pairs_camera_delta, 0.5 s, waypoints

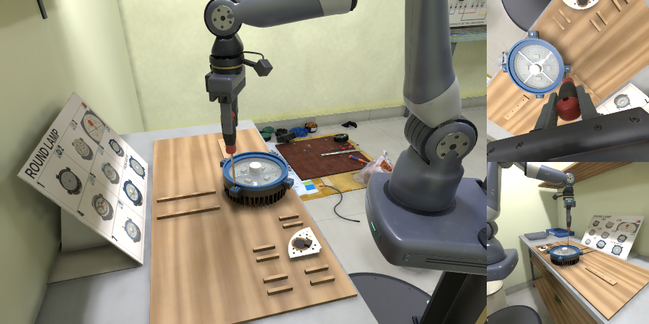R -29 -83 707, 3 85 52, -26 51 -82, 31. Camera 545, -2 -85 -52

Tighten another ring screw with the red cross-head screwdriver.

position x=+2 y=+0 z=+3 rotation rx=+1.7 ry=+56.0 rz=+34.6 grip=-10
